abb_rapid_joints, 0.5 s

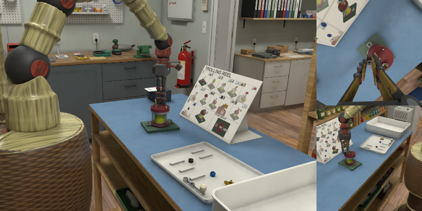R joints -18 31 27 75 0 48 -109, 665 210 132, 0 0 -100, -80 -60 0, 16. Torso joints 269. Camera -143 -969 553, 53 79 -30, 84 -55 2
MoveAbsJ [-18.1,30.7,26.6,74.6,0.2,47.5,-109.0], vmax, fine, tool0;
g_MoveTo 16.2;
Set_torso [269.3];

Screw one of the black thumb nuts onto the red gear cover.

MoveAbsJ [-17.9,30.7,26.7,74.6,0.6,47.5,-47.0], vmax, fine, tool0;
g_MoveTo 8.7;
